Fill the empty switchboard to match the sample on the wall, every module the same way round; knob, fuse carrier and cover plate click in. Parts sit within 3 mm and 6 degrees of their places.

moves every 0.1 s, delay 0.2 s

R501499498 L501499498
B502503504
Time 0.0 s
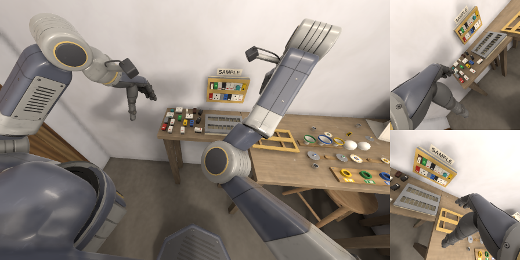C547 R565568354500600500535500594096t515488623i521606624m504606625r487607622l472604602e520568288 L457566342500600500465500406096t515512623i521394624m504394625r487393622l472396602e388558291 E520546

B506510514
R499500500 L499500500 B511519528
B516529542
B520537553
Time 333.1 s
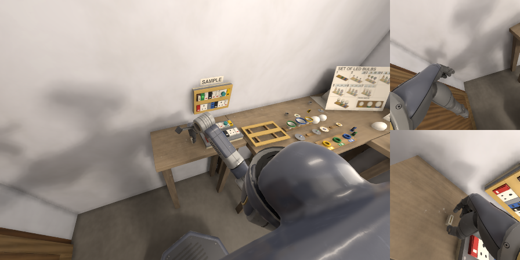C545 R497637374500600500467500594024t515520625i515573626m506544574r490540566l479539560e556625303 L384567257500600500557500418096t515512623i521394624m504394625r487393622l472396602e386559172 E465545

hold
R501503500500498500500
R501506500500497500500
R501507499500498500500
R501505499
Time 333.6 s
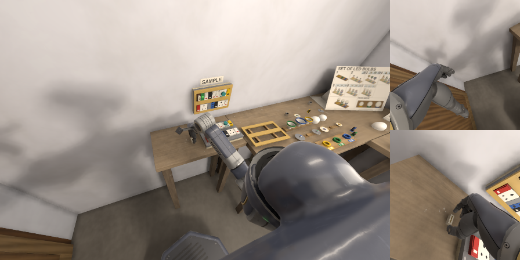C545 R498638374500600500465500594024t515520625i515573626m506544574r490540566l479539560e556625302 L384567257500600500557500418096t515512623i521394624m504394625r487393622l472396602e386559172 E465545

R501503500
hold
hold
hold
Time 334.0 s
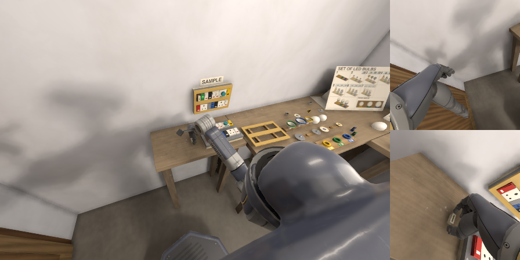C545 R498640374500600500464500593024t515520625i515573626m506544574r490540566l479539560e556626301 L384567257500600500557500418096t515512623i521394624m504394625r487393622l472396602e386559172 E465545

R501500499t500506500i500494500
hold
Rt500506500i500494500
Rt500505500i500493500
Rt500505500i500494500
Rt500501499i500497499
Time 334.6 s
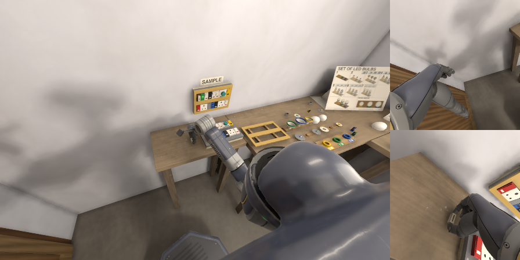C545 R498640374500600500464500593016t515525625i515568626m506544574r490540566l479539560e556626301 L384567257500600500557500418096t515512623i521394624m504394625r487393622l472396602e386559172 E465545

Rt501508498i501492497m500500499r500500499l500500499
Rt501514496i502486495m500500497r500500497l501500497
Rt502519495i502483495
Rm500500497r500500497
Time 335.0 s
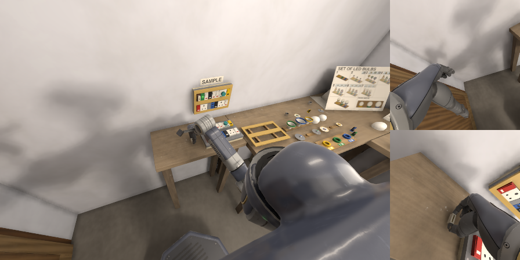C545 R498640374500600500464500593013t515526624i515565625m506544574r490540565l479539559e556626301 L384567257500600500557500418096t515512623i521394624m504394625r487393622l472396602e386559172 E465545

Rm500500497r500500497l501501497
Rm500500497
Rm500500497r500500497
Rm500500497r500501497l500500498
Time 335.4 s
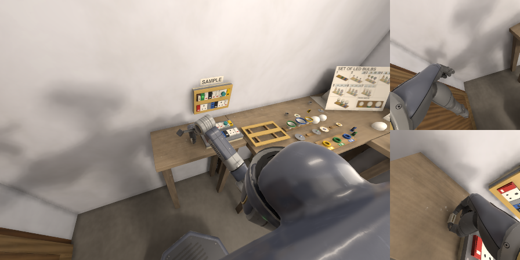C545 R498640374500600500464500593012t515527624i515565625m506544570r490540562l479539555e556626301 L384567257500600500557500418096t515512623i521394624m504394625r487393622l472396602e386559172 E465545

hold
R500494500m500500497r500501497l500500498
R500485500e504493511
R501477500t501517495m500500497l500501499e505490516
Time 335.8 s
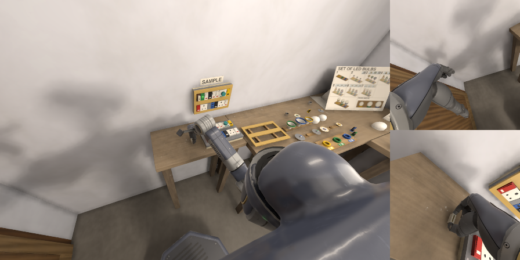C545 R498640374500600500464500593012t515527624i515565625m506544567r490541559l479540553e556626301 L384567257500600500557500418096t515512623i521394624m504394625r487393622l472396602e386559172 E465545

R503473501e504489518
R509474506502500499500m500501498r499501499l500501499
R518477515504501497500
R526482522506501495500
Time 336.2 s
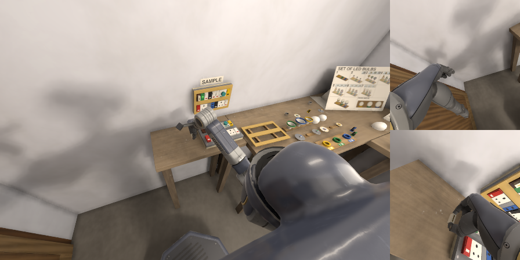C545 R498630375500600501464499593012t515528624i515565625m506544563r490541557l479540552e557622307 L384567257500600500557500418096t515512623i521394624m504394625r487393622l472396602e386559172 E465545

R528489525507501495500
R525497522506502496500
R518506515504502497500
R510511508
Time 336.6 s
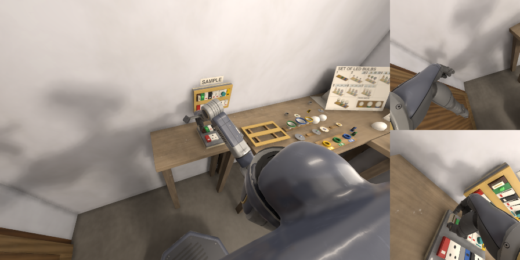C545 R509623385507599509466493594012t515528624i515565625m506545563r490542556l478541551e561618311 L384567257500600500557500418096t515512623i521394624m504394625r487393622l472396602e386559172 E465545

R504511503501500499500e503503494
R501507500
R500503499
R500501499
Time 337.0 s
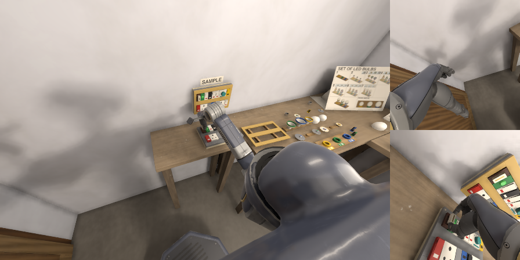C545 R513628388510599512466492594012t515528624i515565625m506545563r490542556l478541551e562619309 L384567257500600500557500418096t515512623i521394624m504394625r487393622l472396602e386559172 E465545

hold
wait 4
R502501501
R502503502
R502503501
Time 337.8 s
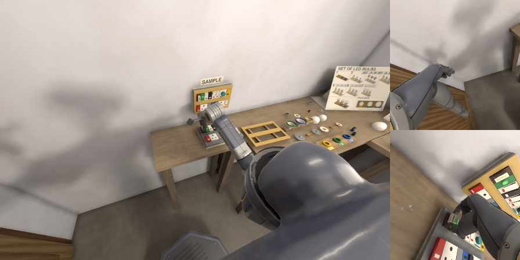C545 R513628388510599512466492594012t515528624i515565625m506545563r490542556l478541551e562620308 L384567257500600500557500418096t515512623i521394624m504394625r487393622l472396602e386559172 E465545

R501503499
R499501498
R498500498
R499500498
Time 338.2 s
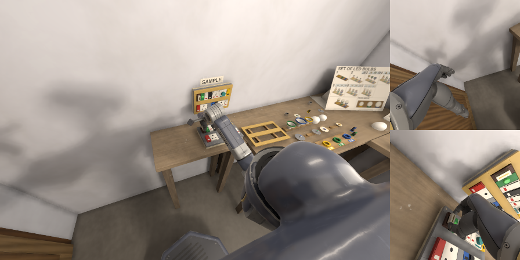C545 R513630389510599512466492594012t515528624i515565625m506545563r490542556l478541551e562620307 L384567257500600500557500418096t515512623i521394624m504394625r487393622l472396602e386559172 E465545

R501500497499500501500
R502501499496500504500
R503501501493500507500
R504502502492499507500
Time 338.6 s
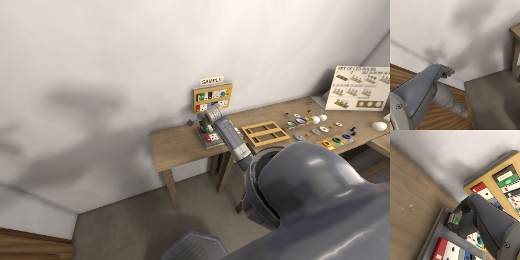C545 R513630388509599512466492594012t514528624i515565626m506545563r490542556l478541551e562620307 L384567257500600500557500418096t515512623i521394624m504394625r487393622l472396602e386559172 E465545

R503503502492499506500
R502502501495500504500
hold
hold
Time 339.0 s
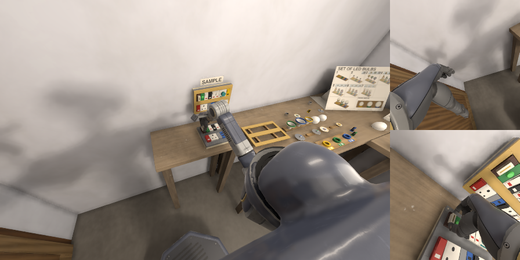C545 R513631389499600501466499594012t514528624i515565626m506545563r490542556l478541551e562619309 L384567257500600500557500418096t515512623i521394624m504394625r487393622l472396602e386559172 E465545

R501502500t503520493i504478492r500501500l500501500
R501503500t504533487i506467485m500500501
R501505499t506539482i508462480
R500507499t505540481i507461479
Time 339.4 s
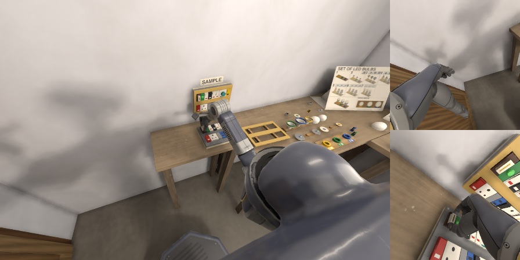C545 R514631389498600499466500594012t514528624i515565625m506545563r490542556l478541551e563618310 L384567257500600500557500418096t515512623i521394624m504394625r487393622l472396602e386559172 E465545

R500509499t506540481
R500511499m500500499
R500513499
R500514500
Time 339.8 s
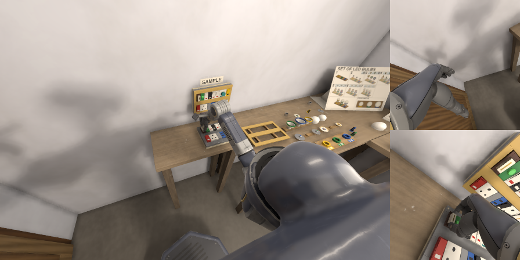C545 R513631389498600500466499594011t514529624i516565625m506545563r490543556l478542551e562619310 L384567258500600500557500418096t515512623i521394624m504394625r487393622l472396602e386559172 E465545

R500515500
hold
hold
R500510500t505533487i506467485r500500499
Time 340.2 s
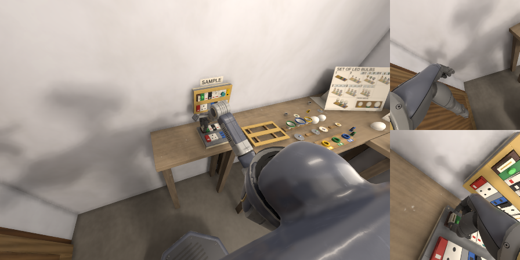C545 R513632390497600501467498594011t514529624i516565625m506545562r490543556l478542551e562619310 L384567258500600500557500418096t515512623i521394624m504394625r487393622l472396602e386559173 E465545

R500506500t504525491i504474490
R501504500t503521494i503479493
R501502499t503518495i503482495
R501501499t502513497i502487497m500501499r500501499l500500499
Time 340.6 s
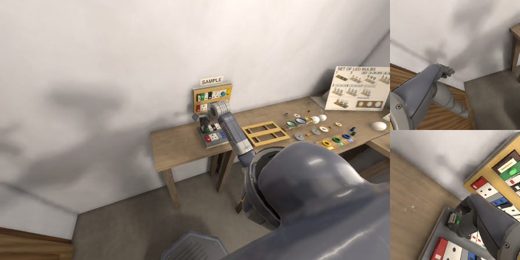C545 R513631389498600500466500594012t514528624i515564625m506545562r490543556l478542551e562619310 L384567258500600500557500418096t515512623i521394624m504394625r487393622l472396602e386559172 E465545

R501500499t501509498i501491498
hold
Rm500500501
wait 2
Rt501505499i501495499
Rt500499500i500499500m500500499
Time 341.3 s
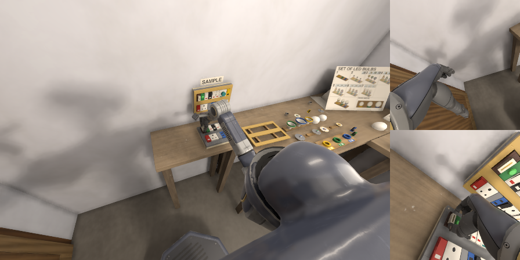C545 R514631389498600499466500594014t514527624i515566626m506546562r490543555l478542550e562619309 L384567257500600500557500418096t515512623i521394624m504394625r487393622l472396602e386559172 E465545

Rt500498500i500501500
Rt500497500i500503500
Rt500496500i500504500
Rt500495500i500507500m500499503r500499502l500499501
Rt501496500m500499506r500498506l500499503
Rt501498500r500498504l501498506
Ri500501500m500500506r500498507l501499504
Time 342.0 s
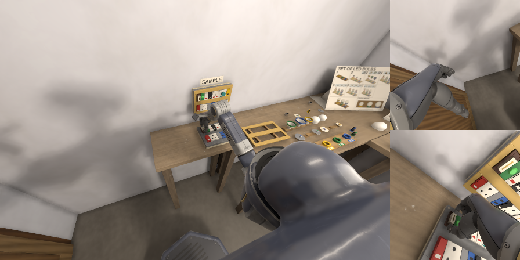C545 R514632389498600499466500594020t514522624i515570626m506545562r490543555l478542550e562619309 L384567257500600500557500418096t515512623i521394624m504394625r487393622l472396602e386559172 E465545

Ri500499500m500500506r500500504l501499506
Rm500500506
Rm500499504r500500502l501499503
Rm500500502r500500502
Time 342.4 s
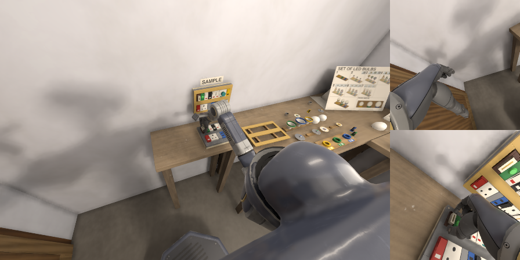C545 R514632389498600499466500594024t515520624i515574626m506544570r490541563l478540556e562619309 L384567257500600500557500418096t515512623i521394624m504394625r487393622l472396602e386559172 E465545

Rm500500501l500500501
Rr500499501
Rr500499501
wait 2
R500493499
R501486498e504493507
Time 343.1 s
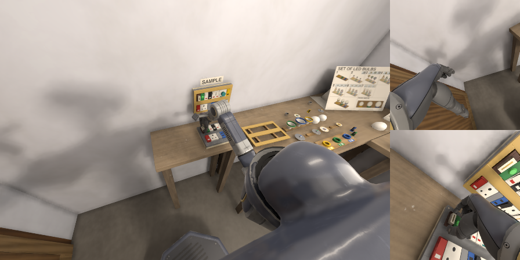C545 R514632389498600499466500594023t515520624i515573626m507544574r490540566l478539560e562619309 L384567257500600500557500418096t515512623i521394624m504394625r487393622l472396602e386559172 E465545

R503487493e505496503
R505493487501501499500e503502496
R505497485
R504498488500500499500
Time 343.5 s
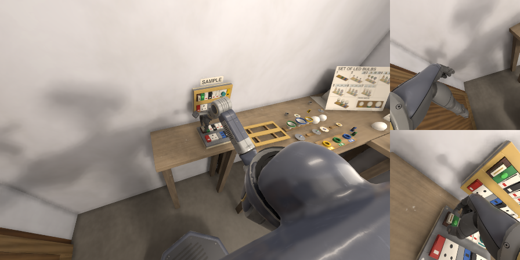C545 R514627387498600500466500594023t515520624i515573626m507544574r490540566l478539560e563617310 L384567257500600500557500418096t515512623i521394624m504394625r487393622l472396602e386559172 E465545

R503499493
R501500497
hold
hold
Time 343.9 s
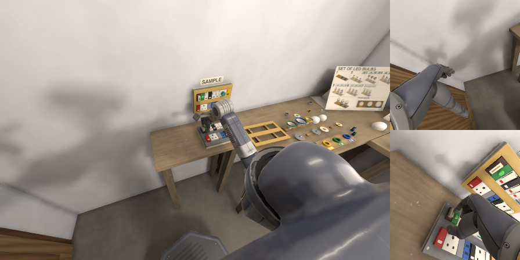C545 R516626383500600500467500594023t515520624i515573626m507544574r490540566l478539560e564619308 L384567257500600500557500418096t515512623i521394624m504394625r487393622l472396602e386559172 E465545

hold
R501501500
R501504499
R502507497
R502510495
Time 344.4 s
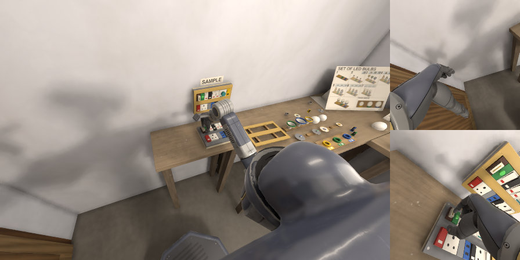C545 R516627383500600500467500594023t515520624i515573626m507544574r490540566l478539560e564619307 L384567257500600500557500418096t515512623i521394624m504394625r487393622l472396602e386559172 E465545

R503515493
R504519493
R504524492
R504528492i501493499
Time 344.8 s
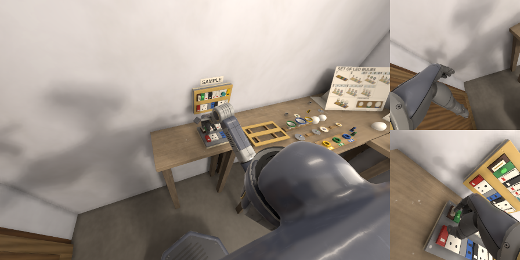C545 R516629382499600503467497594025t515520624i514577626m507544574r490540566l478539560e564622305 L384567258500600500557500418096t515512623i521394624m504394625r487393622l472396602e387559173 E465545

R504528494494500498500i501490499
R503527497i502487500
Ri502483500
Ri503482500
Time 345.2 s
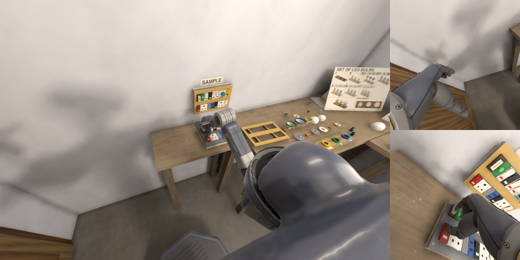C544 R517630382497600508466491594028t515520624i513583624m507544574r490540566l478539560e563625300 L384567258500600500557500418096t515512623i521394624m504394625r487393622l472396602e387559174 E465545

Ri503480500
Ri503479499
R501519500i503477499
R500509505i503476498
R499502507i503476497
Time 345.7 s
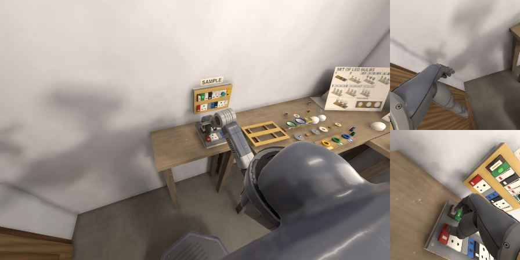C544 R516630382497600509466491594027t515520624i514581626m507544574r490540566l478539560e562625300 L384567258500600500557500418096t515512623i521394624m504394625r487393622l472396602e386559174 E465545

R499498504i503479496
R498496505
R496496512i500501500e502487517
R494498514i498513502
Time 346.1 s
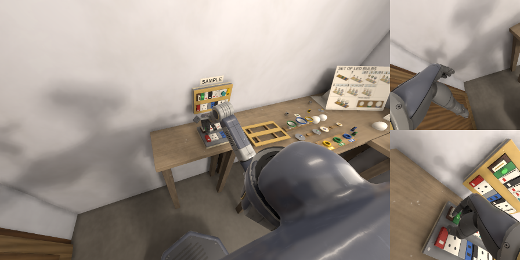C545 R515628383499600501467498594015t515520624i517557623m507544574r490540566l478539560e563621304 L384566258500600500557500418096t515512623i521394624m504394625r487393622l472396602e386559171 E465545

R495499511i498516503
R498503507
R500508502i499506501
R501509499
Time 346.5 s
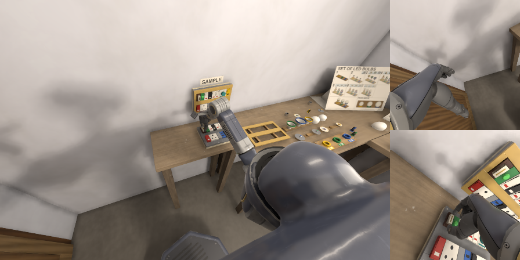C545 R513628388500600500467500594021t515521624i516569625m507544574r490540566l478539560e563617311 L384567257500600500557500418096t515512623i521394624m504394625r487393622l472396602e386559172 E465545

R501506499
R501503499
hold
hold
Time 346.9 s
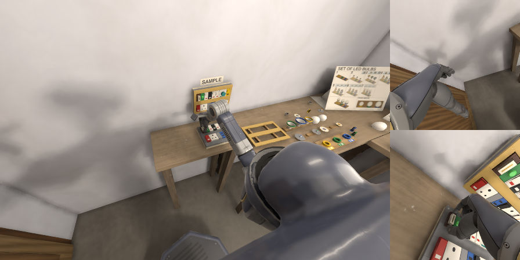C545 R513631389500600500467500594023t515520624i515572626m507544574r490540566l478539560e563618310 L384567257500600500557500418096t515512623i521394624m504394625r487393622l472396602e386559172 E465545

R500500499t500502500i500498500
Rt500506500i500494500
hold
Rt500505500i500494500
Rt500504500i500494500
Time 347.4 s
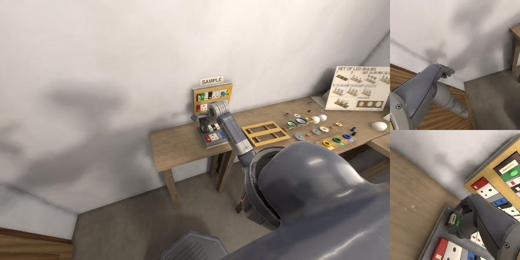C545 R513632389500600500467500594018t515524624i515569626m507544574r490540566l478539560e562619309 L384567257500600500557500418096t515512623i521394624m504394625r487393622l472396602e386559172 E465545

R501500500t500500499i500497499
Rt501505499i501493498r500500499l501500499
Rt501510497i502488496m500500497r500500497l501500497
Rt501511498i502488497
Rt501511498i502488497m500500497r500500497
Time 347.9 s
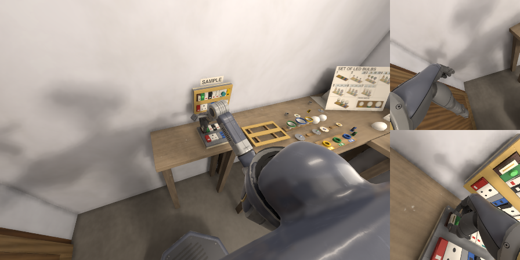C545 R513632389500600500467500594015t515526624i515566626m507544574r490540565l479539559e563619309 L384567257500600500557500418096t515512623i521394624m504394625r487393622l472396602e386559172 E465545

Rm500500497r500500497l501500498
Rt501512497i501488497m500500497l501501498
Rm500500497r500500497l501501498
Rm500500497r500500497l500500498
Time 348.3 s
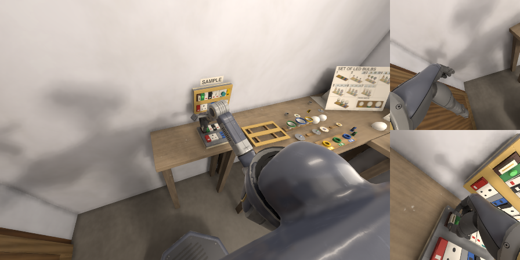C545 R513631389500600500467499594013t515527624i516565625m507544570r490540562l479539556e562619309 L384567257500600500557500418096t515512623i521394624m504394625r487393622l472396602e386559172 E465545

R501499499
R501497499t501512497i502487496m500500497r500501497l500500498
R501496499
Rm500500497l500501498
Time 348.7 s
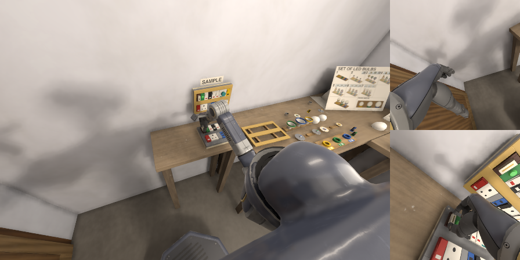C545 R513631389500600500467500594013t515527624i515565625m507544566r490540559l479540554e563619309 L384567257500600500557500418096t515512623i521394624m504394625r487393622l472396602e386559172 E465545

hold
Rm500501498r499501499l500501499
Rt501511497
R501501499t500505499i501494499
R500503499t500499500i500501500m500499501r501499501
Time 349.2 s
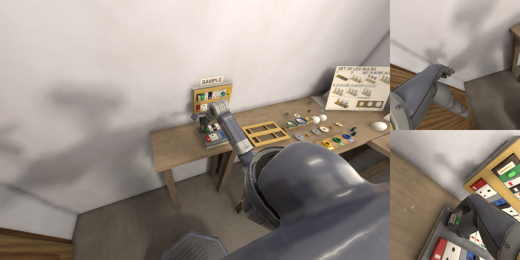C545 R513631389500600500467500594013t515527624i515565625m507544563r490541557l479541552e563618310 L384567257500600500557500418096t515512623i521394624m504394625r487393622l472396602e386559172 E465545

R500503499t500498500i500502500l500499500
Rt500497500i500503500
R501501499t500496500i500504500
Rt500495500i500506500m500500503r500500502l500500502
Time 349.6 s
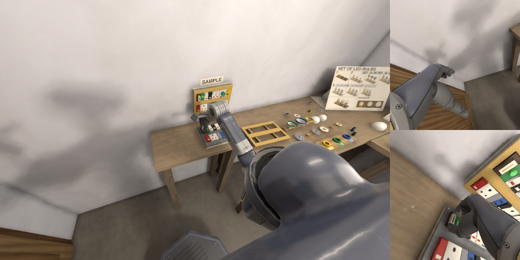C545 R513631389500600500467500594016t515525624i515567625m507544564r491540557l478541551e562619309 L384567257500600500557500418096t515512623i521394624m504394625r487393622l472396602e386559172 E465545

R501497500m500500506r499500504l501499505
R501494500t500498500i500504500m500499507r499499504
R500489500m499500506r499501505
R500485499m499500505r500500504l500500502
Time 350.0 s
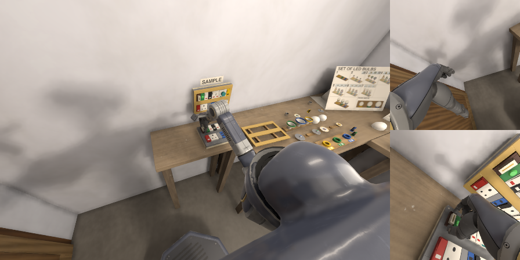C545 R513631389500600500467500594023t515521624i515573625m507544568r490540560l479539555e562619309 L384567257500600500557500418096t515512623i521394624m504394625r487393622l472396602e386559172 E465545

R501487499l500500502
R501493499i500499500m500500502r500500502
Ri500499500r500500502l500500502
hold
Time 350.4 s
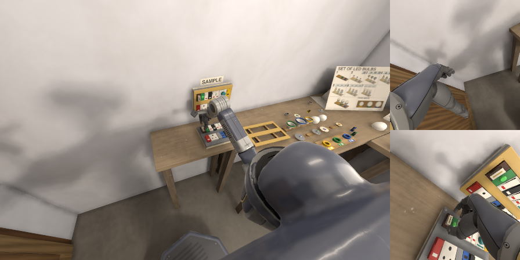C545 R513626389500600500467500594024t515520624i515574625m506543573r490540564l479539557e563617312 L384567257500600500557500418096t515512623i521394624m504394625r487393622l472396602e386559172 E465545

hold
R501494498
R502486494
R504480490
R506478487e507493504
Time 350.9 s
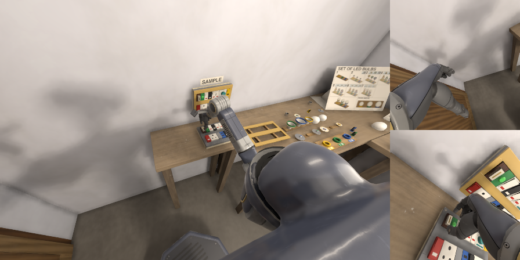C545 R513625388500600500467500594023t515520624i515574625m506543574r490540566l478539559e563616312 L384567257500600500557500418096t515512623i521394624m504394625r487393622l472396602e386559172 E465545

R506480486
R504484488
R503490493
hold
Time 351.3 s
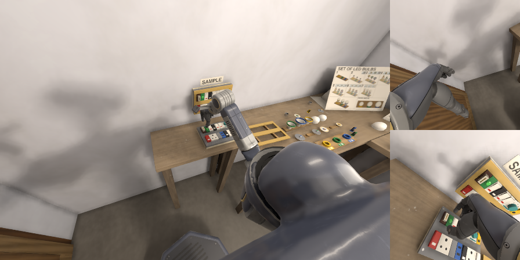C545 R515616383500600501467499594023t515520624i515574625m506543574r490540566l478539559e565614314 L384567257500600500557500418096t515512623i521394624m504394625r487393622l472396602e386559172 E465545

hold
hold
hold
B500499499
B500492494
